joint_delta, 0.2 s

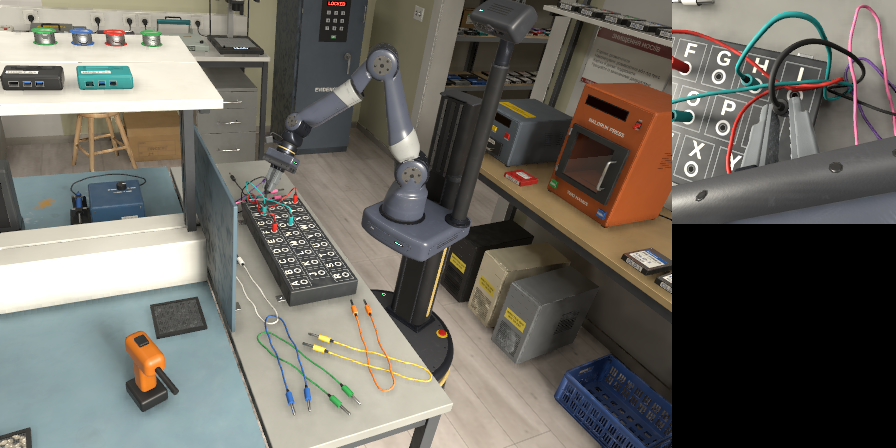R joints 51 29 101 49 41 -95, 434 -284 117, 57 8 -82, 14 -99 0, 12. Torso joints 471. Base. Camera 1418 873 924, -65 -56 -52, -70 70 12

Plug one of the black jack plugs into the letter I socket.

R500500500499500501488
